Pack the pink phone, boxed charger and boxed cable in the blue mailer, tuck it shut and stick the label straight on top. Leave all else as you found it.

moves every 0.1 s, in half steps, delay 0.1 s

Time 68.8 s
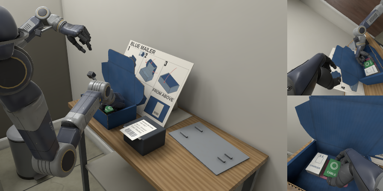C528 R468642493469587538577500564039t517510624i515584626m506545563r490543556l478542551e444618382 L439583525554584506427544552017t515475624i515431625m506457574r490460566l479461560e344597502

hold
R499502497t499511499i501488499
Rt500504500i500496500
Rt500499500i500501500
Rt500498500i500502500
Rt500497500i500503500
Rt500496500i500504500
Rt499493500i500506500m500499505r500498503l500498504
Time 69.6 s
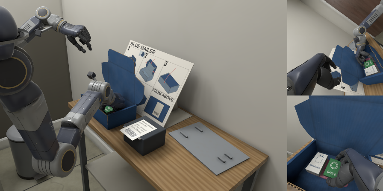C528 R468642493469587538577500564043t517508624i515586625m506545563r490543556l478542551e444618382 L439583525554584506427544552017t515475624i515431625m506457574r490460566l479461560e344597502

Rt499495500m500498507r500499503l500499503
Rm500498507r500498507l501498506
Rt499499500m500500506r500500504l501499503
R501496498m500501504r500500502l500500502
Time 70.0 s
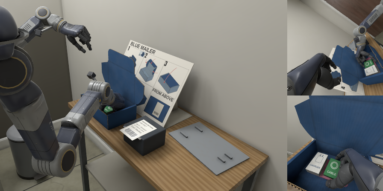C528 R468642493469587538577500564050t516502625i515592625m506543570r490541560l478540554e444618382 L439583525554584506427544552017t515475624i515431625m506457574r490460566l479461560e344597502

R501480498m500501503r500500502l500500502
R499460497
R499444497r500500502
R499436497r500500502l500500502
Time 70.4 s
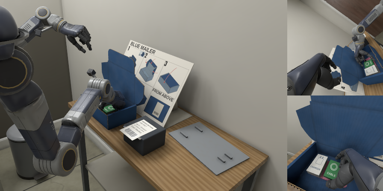C528 R468638493469587538577500564051t515501625i515592625m506543574r490541564l478540558e444617383 L439583525554584506427544552017t515475624i515431625m506457574r490460566l479461560e344597502

R499434497
R501438498r500499501
R501462498r500499501l501500500
hold
